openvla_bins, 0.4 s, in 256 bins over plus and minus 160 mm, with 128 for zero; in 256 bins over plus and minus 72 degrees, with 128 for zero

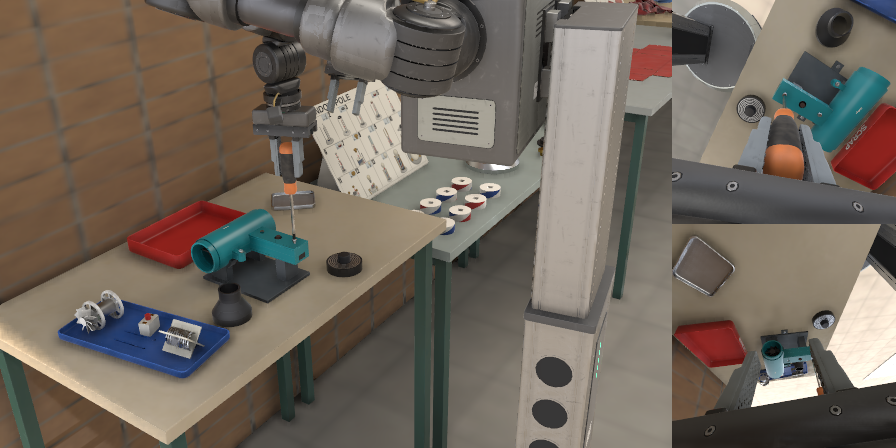R 17 -266 1750, -19 98 -5, 90 16 -42, 54. L -90 -104 1449, 5 90 42, -94 -9 32, 29. Base. Camera 791, -4 -90 -44

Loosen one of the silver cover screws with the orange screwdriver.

128 128 128 128 128 128 125 129 128 128 125 58 94 0 128 128 128
